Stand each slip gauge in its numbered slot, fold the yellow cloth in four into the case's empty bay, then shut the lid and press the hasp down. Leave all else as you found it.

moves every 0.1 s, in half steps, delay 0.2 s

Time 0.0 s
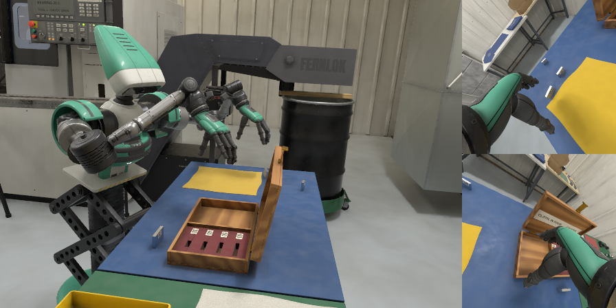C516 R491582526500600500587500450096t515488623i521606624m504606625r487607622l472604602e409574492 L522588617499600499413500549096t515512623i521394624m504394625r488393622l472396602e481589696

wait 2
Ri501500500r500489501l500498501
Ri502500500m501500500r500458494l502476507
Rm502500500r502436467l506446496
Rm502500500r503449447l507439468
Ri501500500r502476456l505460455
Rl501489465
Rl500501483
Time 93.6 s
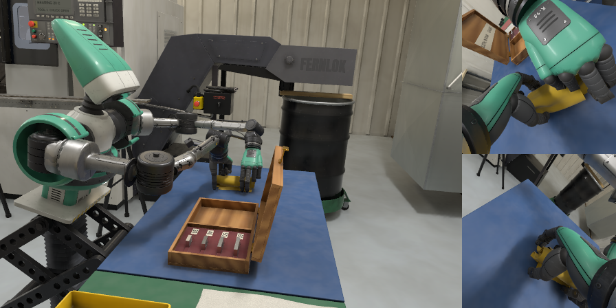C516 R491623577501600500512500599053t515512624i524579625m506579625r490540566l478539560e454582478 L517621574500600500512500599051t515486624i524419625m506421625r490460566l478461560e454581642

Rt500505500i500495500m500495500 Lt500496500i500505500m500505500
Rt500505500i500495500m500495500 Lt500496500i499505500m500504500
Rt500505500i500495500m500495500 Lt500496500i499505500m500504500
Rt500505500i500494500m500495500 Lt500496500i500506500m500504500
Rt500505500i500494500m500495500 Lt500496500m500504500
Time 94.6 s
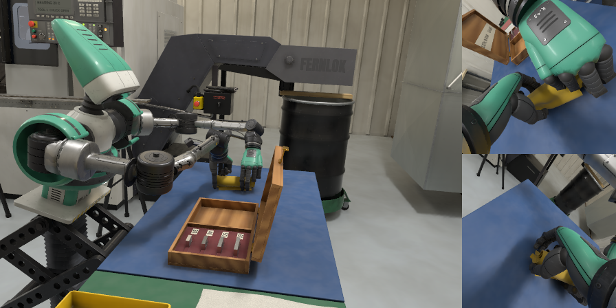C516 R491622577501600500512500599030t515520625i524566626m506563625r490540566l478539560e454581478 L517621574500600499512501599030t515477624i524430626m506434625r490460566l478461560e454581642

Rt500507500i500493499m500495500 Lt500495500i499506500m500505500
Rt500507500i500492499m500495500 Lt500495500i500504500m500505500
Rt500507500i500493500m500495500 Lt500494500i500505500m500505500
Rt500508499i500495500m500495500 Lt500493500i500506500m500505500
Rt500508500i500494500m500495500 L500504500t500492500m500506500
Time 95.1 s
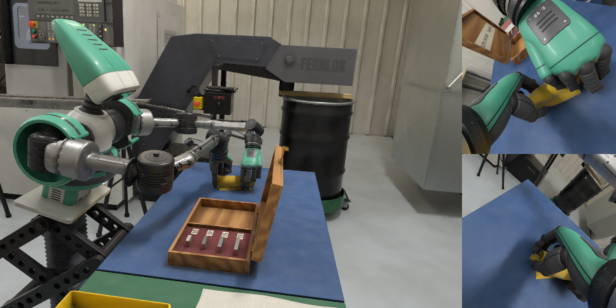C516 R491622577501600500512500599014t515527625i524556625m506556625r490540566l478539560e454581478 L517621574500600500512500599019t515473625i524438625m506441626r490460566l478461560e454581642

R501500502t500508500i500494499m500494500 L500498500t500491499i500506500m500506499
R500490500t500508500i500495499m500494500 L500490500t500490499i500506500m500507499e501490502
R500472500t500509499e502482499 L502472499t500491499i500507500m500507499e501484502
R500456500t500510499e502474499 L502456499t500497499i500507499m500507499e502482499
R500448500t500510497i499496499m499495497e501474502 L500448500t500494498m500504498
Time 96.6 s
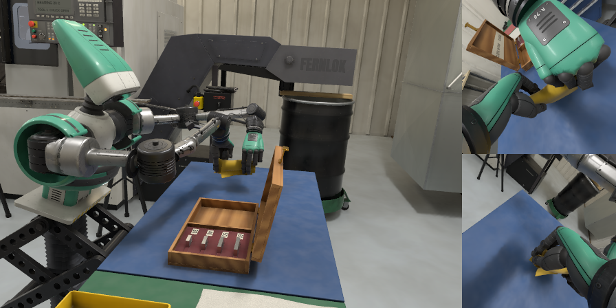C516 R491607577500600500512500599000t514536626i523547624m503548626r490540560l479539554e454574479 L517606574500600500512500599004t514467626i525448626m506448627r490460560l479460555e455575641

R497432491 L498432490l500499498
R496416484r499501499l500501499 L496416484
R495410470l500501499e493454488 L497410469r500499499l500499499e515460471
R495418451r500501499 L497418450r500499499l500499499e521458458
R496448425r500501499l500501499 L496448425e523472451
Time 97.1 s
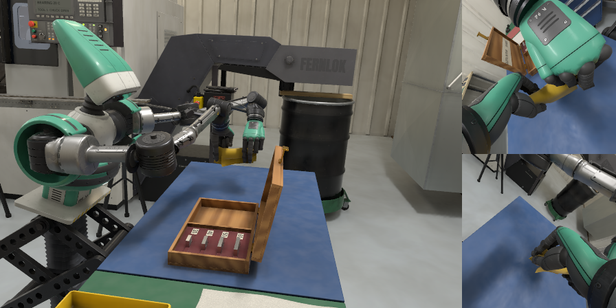C516 R490591574500600500512499599000t514536626i523547624m503548626r490541557l479540552e453566477 L517590571500600500512500599004t514467626i524448626m505448627r490459557l478459552e458568636

R497482403 L497484403r499499499e523486447
R498500394499502503500r500502499 L497502393r499498499e524492442
R498504394 L496506395e526494435
R496510400 L496510400e520498438
R493516405 L493518405e518500438
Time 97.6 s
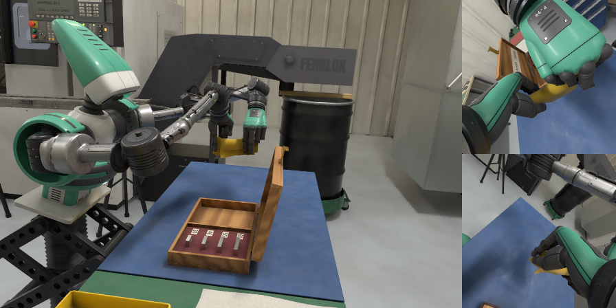C516 R490583551500600501513499599000t514536626i523547624m503548626r490543556l478542551e448566458 L516582548499600501512499599004t514467626i524448626m505448627r490457556l478458551e465563621

R492534414 L491534412497502499500e513510448
R492546420 L492546418e511514454
R492552424 L490552425
R491550429 L489550429
R489548429 L489550429
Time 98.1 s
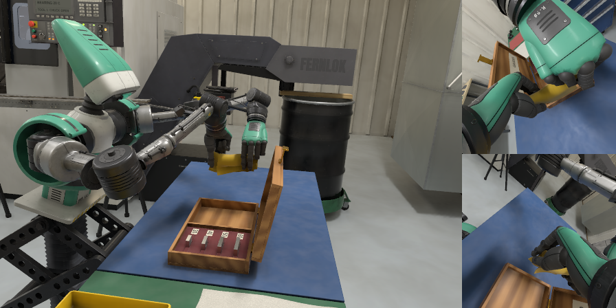C516 R488591526500600500513500599000t514536626i523547624m503548626r490543556l478542551e437574440 L514590523500600500513500599004t514467626i524448626m505448627r489457556l478458551e468565606

R490546431 L489546429
R490544436 L490544436
R492542441 L491542439
R493540445 L491540446e499510456
R492540450 L492538448e496508459
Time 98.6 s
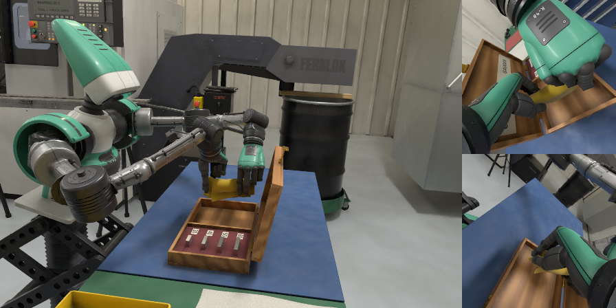C516 R485604507500600500513500599000t514536626i523547624m503548626r490543556l478542551e425580429 L512603504500600500513500599004t514467626i524448626m505448627r489457556l478458551e469571592

R492536454e465504479 L492536454
R494532460 L495534462
R495526470 L495526470
R496522478 L496522478
R498512488 L498510488
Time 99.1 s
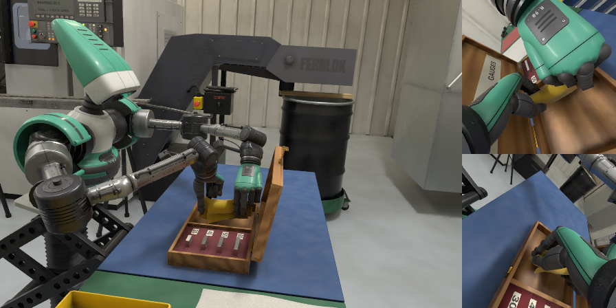C516 R484614495500600500513500599000t514536626i523547624m503548626r490543556l478542551e416583424 L510613492500600500513500599004t514467626i524448626m505448627r489457556l478458551e468574582

hold
hold
hold
R500498500 L500500500
hold
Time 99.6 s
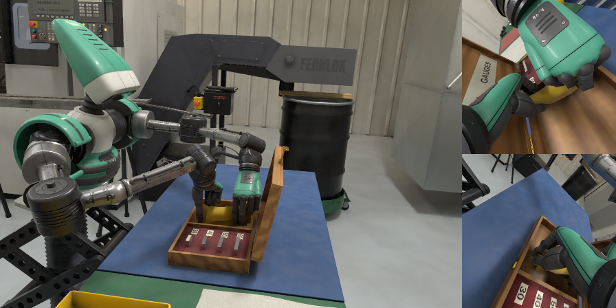C516 R483616492500600500513500599000t514536626i523547624m503548626r490543556l478542551e415583423 L510615489500600500513500599004t514467626i524448626m505448627r489457556l478458551e467574581

R500498500
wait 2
R500498500t502518494i499496499m502493496r500499501l500500501 Lt502482494i498507497m501508495r500500501
R500496500t501501498i502514503m503509500r500498503l501498502 L500498500t501497498i500492501m501493499r501502503l500501501
Rt501482499i502527502m501528500r500499505l501498504 Lt501515499i501475501m501477500r500503508l500501504
R500496500t500475499i501533500m501533500r500498506l501498507 L498494501t500523499i501474499m499474499r500502505l501502505
R498480501t499476500i499523499m501524499 L498476501t500523500i499479499m499478499
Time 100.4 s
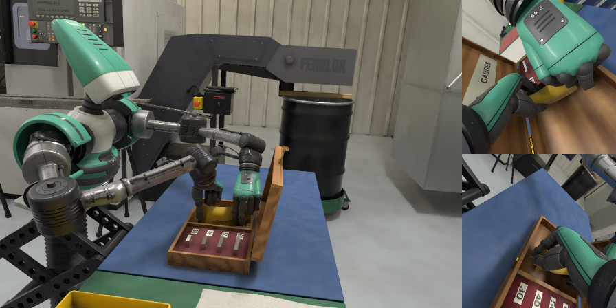C516 R483616492500600500513500599000t516537625i524552626m505553626r490542558l478540552e415583424 L510615489500600500513500599007t515466625i525444627m507444626r490458558l478459552e467574580

R499458498t500488499i499514498m501511499r500500502 L501454504t500512499i498489498r500500502
R498436490r500500502l500500502 L504432516m500496499l500500502
R497426474t500499500r500500502 L504422535r500500502
R490440444 L510432562r500500502l500500502
R482462419500502500500r500500502e458480477 L515450582500498500500r500500502l500500502e508478569
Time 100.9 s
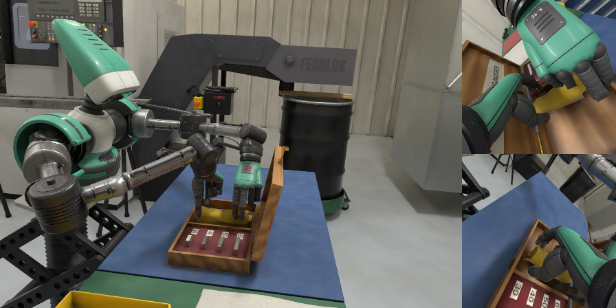C516 R483606491500600500513500599056t515512624i524582625m506582625r490541564l479539559e416579423 L510604492500600500513500599056t515489624i523418625m506418625r490460564l478460557e468569583

R472480423500508500500 L515460565498488501500e505480566
R466490440500516500500 L511464536497480499500
R466496459498526501500 L508470516496472495500
R468498471498532501500 L505476509494466494500
R467498478500534500500 L505480507492464495500
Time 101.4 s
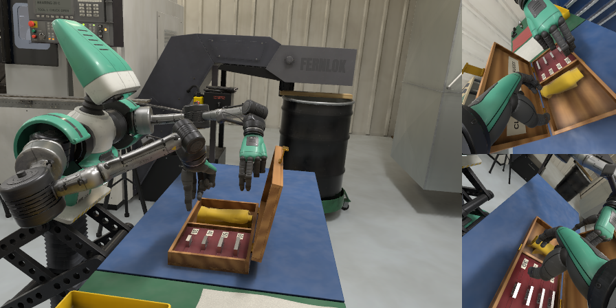C516 R477598473501600500522500598057t515511624i524583625m506582625r490541566l479539560e401576417 L513592506502600498502502600057t515489624i523417625m506418625r490460566l478460559e469564599

R460500478500536500500 L504480505492464496500i500501500
R458500477501536502500 L505476502494464496500
R457500475501536502500 L505472502494464494500e491466522
R456500473500534500500 L508470504492464495500
R457500475500534500500 L508470504492464495500
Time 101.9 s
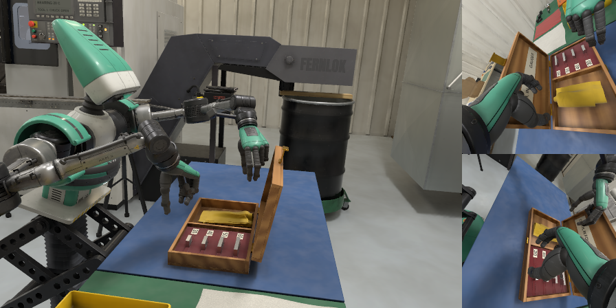C516 R466598466500600500553500585057t515511624i524583625m506582625r490541566l479539560e380572415 L515586507508599493468509594056t515489624i523418625m506418625r490460566l478460559e467558607

R462500478500532500500 L507470502494466494500
R467500480500528500500 L507470502494466494500
R475500484500520500500 L508468504492464495500
R481500488500514500500 L508468504492464496500
R489500493500510500500 L507470502494464496500e488464490
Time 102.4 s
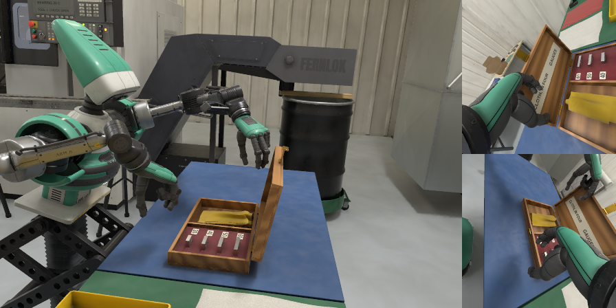C516 R456598460500600500575500566057t515511624i524583625m506582625r490541566l479539560e361568418 L518578508517598491440518578056t515489624i523418625m506418625r490460566l478460559e465550610

R494500496 L507472502494464496500
R497500497498502501500 L507470502494464494500
L507472502494464494500
L504478501494464494500
L504484499494464494500
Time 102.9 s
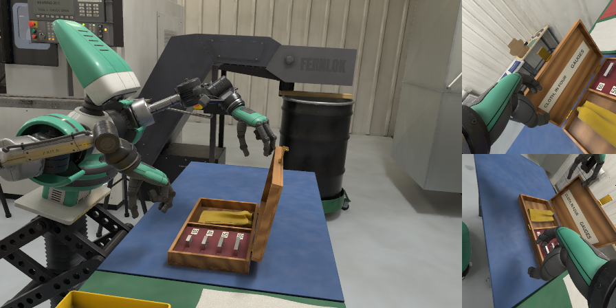C516 R454598458500600500579500561057t515511624i524583625m506582625r490541566l479539560e358567419 L520569509525596491418526551056t515489624i523418625m506418625r490460566l478460559e462542606

L504488501494464496500e491476469
Re504504499 L506486500494464496500
L515480499494468496500
L527478499496476495500
L548488498499486496500
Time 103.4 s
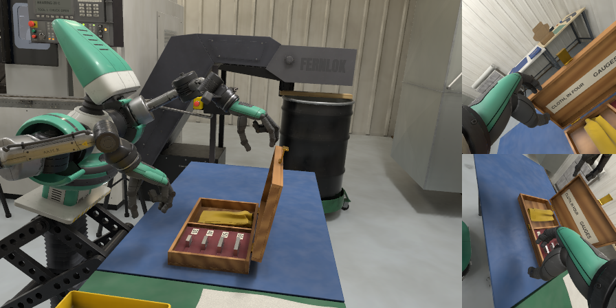C516 R454598458500600500579500561057t515511624i524583625m506582625r490541566l479539560e358568419 L522565509532595495407532520056t515489624i523418625m506418625r490460566l478460559e460537598

L560502495
L552508496500500500500
L533508497
L515504499
hold
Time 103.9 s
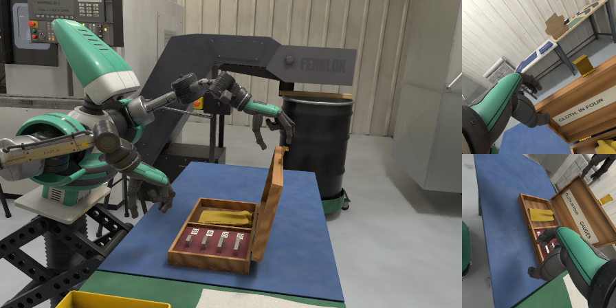C516 R454598458500600499579500561057t515511624i524583625m506582625r490541566l479539560e358568419 L535564508533594496406534511056t515489624i523418625m506418625r490460566l478460559e461540591

hold
L500500500
L498500501t500496500i500503500m500503500
L490500502501506502500t500491500i500508500m500508500
L481500505502512506500t500487500i500512500m500512500
L470500511503520508500t500489500i500512500m500512500e498492537
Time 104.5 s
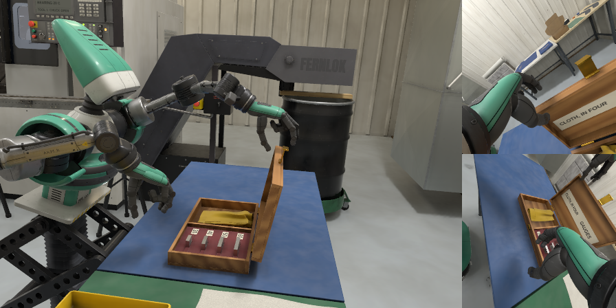C516 R454598458500600500579500561057t515511624i524583625m506582625r490541566l479539560e358568419 L536564508534594496407534512053t515487624i523420625m506419625r490460566l478460559e461541591

L460500514504526511500t500490500i500509500m500507500
L453500517505530513500t500498500i500504500m500505500
L449502516505534513500t500498500i500503500m500503500
L450506516507534512500t500501500i500499500m500499500
L454512514507532514500t500497500i500501500m500501500l501500500
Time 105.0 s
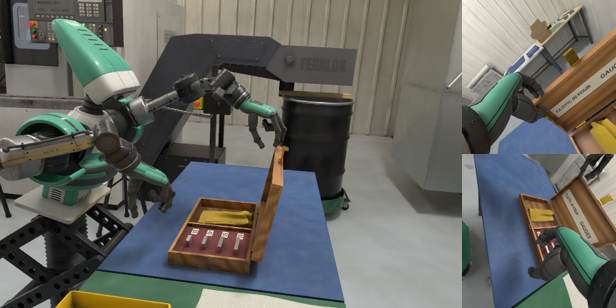C516 R454598458500600500579500561057t515511624i524583625m506582625r490541566l479539560e358568419 L525565511524597493409525534026t515474624i523434625m506433625r490460566l478460559e461541604

L458516513505532515500t500499500
L464520513505534515500t500499500i500501500m500501500
L472526512509534512500t500493499i500504500m500504499r500500498l500500499
L479526507510534509500t500499500i500499500m500501500r500501500l500501500e504516511
L485526505512532509500t500494499i500502499m500503499r500500499
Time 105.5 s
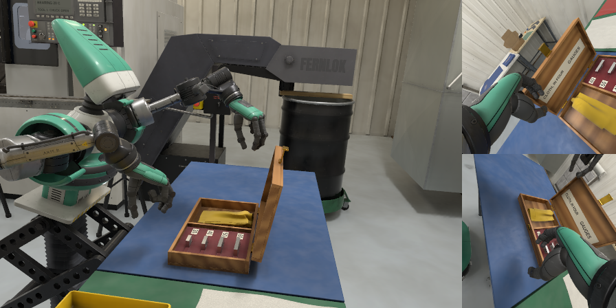C516 R454598458500600500579500561057t515511624i524583625m506582625r490541566l479539560e358568419 L513569515509599494422511562023t515473624i523435625m506434625r490460566l479460559e462546612

L489526504513532508500t500502501i500498500m500498501r500500501l500500501
L491528503515532507500
L494530502515532505500
L496532501515532505500
L497534503515532505500t500501500
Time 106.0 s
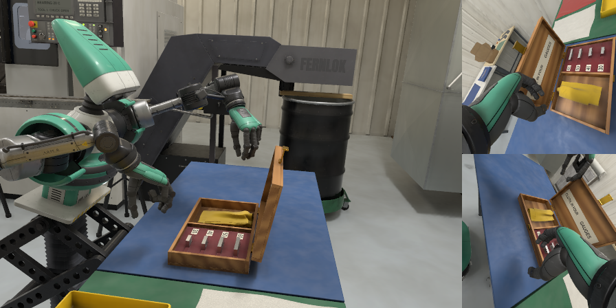C516 R454598458500600499579500561057t515511624i524583625m506582625r490541566l479539560e358568419 L509577517502600505445497583021t515471624i523435625m506435625r490460566l478461559e465551610

L499538503515532505500
L501542502515534505500
L501542502515534505500
L501542502515532505500
L501540502515532505500e504510469
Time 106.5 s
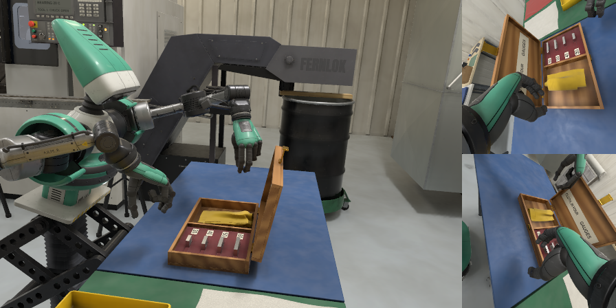C516 R454598458500600499579500561057t515511624i524583625m506582625r490541566l479539560e358568419 L509588518500598518474482595022t515472624i523434625m506434626r490460566l478461560e467557604

L501540502515530505500
L501536502512528504500
L501532502511524502500
L500520500507516502500
L500512500505510502500
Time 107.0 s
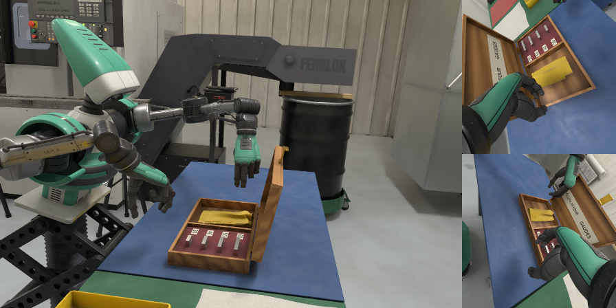C516 R454598458500600499579500561057t515511624i524583625m506582625r490541566l479539560e358567419 L510598519502595530503469595022t515472624i523434625m506434626r490460566l478461560e468560595

L498508501503506501500
L498506501503504501500
hold
hold
hold
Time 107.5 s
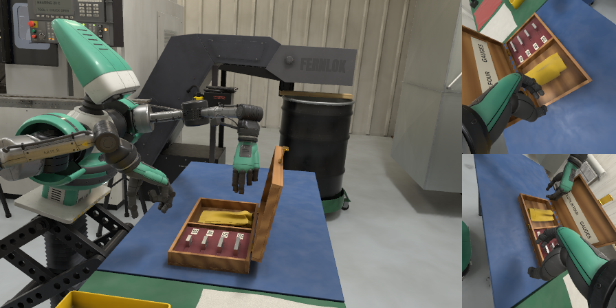C516 R454598458500600499579500561057t515511624i524583625m506582625r490541566l479539560e358567419 L510601519504594534511466593022t515472624i523434625m506434626r490460566l478461560e468561593

B500497500
B501487500
B501473500
R499502492 B502460500
B502453500
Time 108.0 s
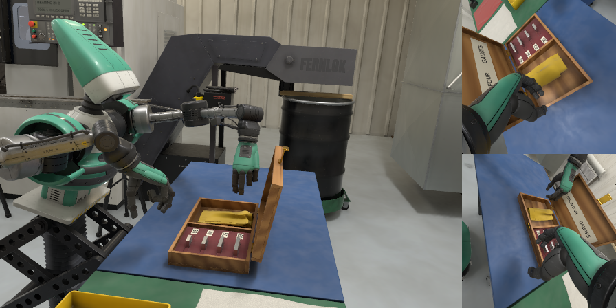C516 R453598454500600499579501561057t515511624i524583625m506582625r490541566l479539560e357567413 L509601515503594533511466594022t515472624i523434625m506434626r490460566l478461560e468561588

B502452500
B502457500
R500496506500500500500 B502466500
B501478500
hold
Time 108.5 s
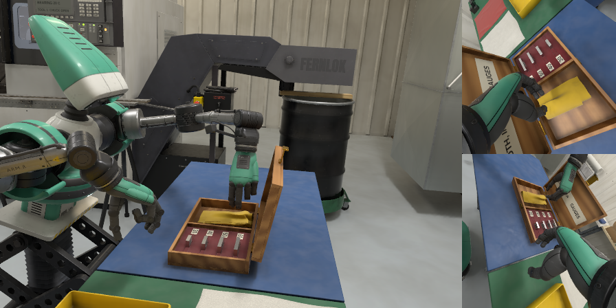C516 R451598428500600500579500561057t515511624i524583625m506582625r490541566l479539560e355567389 L507601489504594535511465593022t515472624i523434625m506434626r490460566l478461560e466561564

hold
hold
hold
hold
hold
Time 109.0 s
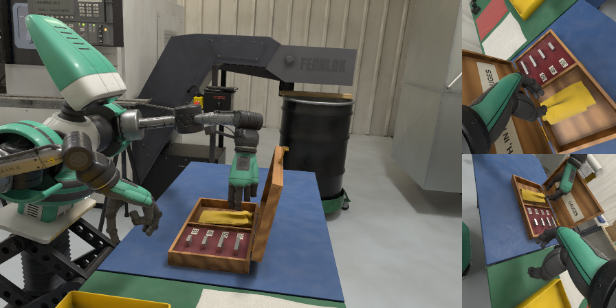C516 R451598428500600500579500561057t515511624i524583625m506582625r490541566l479539560e355568388 L507601488503594534511466593022t515472624i523434625m506434626r490460566l478461560e465561562

hold
hold
hold
hold
L501518502
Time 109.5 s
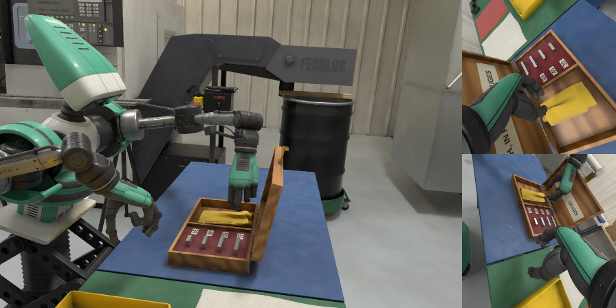C516 R451598427500600500579500561057t515511624i524583625m506582625r490541566l479539560e355568387 L507601488504594534511466593022t515472624i523434625m506434626r490460566l478461560e465561562

L502538506
L503548509500502500500
L502546510499502498500
L501536508496502499500
L501528508490500502500
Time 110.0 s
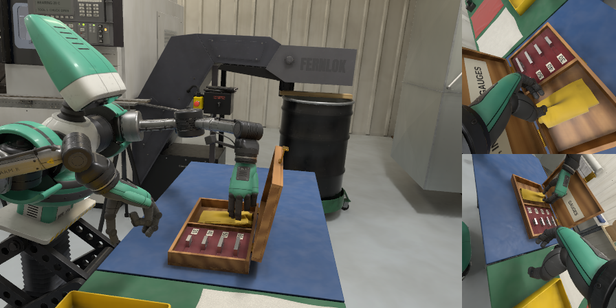C516 R451598427500600500579500561057t515511624i524583625m506582625r490541566l479539560e355568387 L507611489504594534512466593022t515472624i523434625m506434626r490460566l478461560e466566564

L501522508485500501500
L502520510487500500500
L500514513498500501500
L500510511511500500500
L501504508515500499500
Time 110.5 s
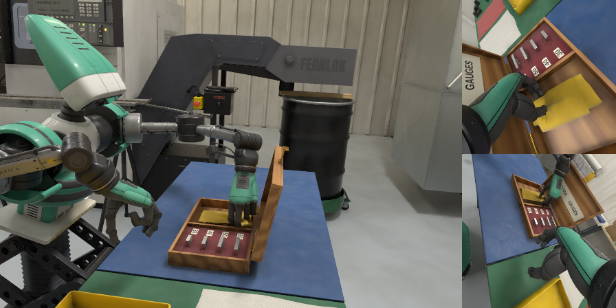C516 R451598427500600500579500561057t515511624i524583625m506582625r490541566l479539560e355568387 L508617491504596526512473596022t515472624i523434625m506435626r490460566l478461560e466571571

L500500506510500498500e499486492
L500502506506500498500
hold
hold
hold
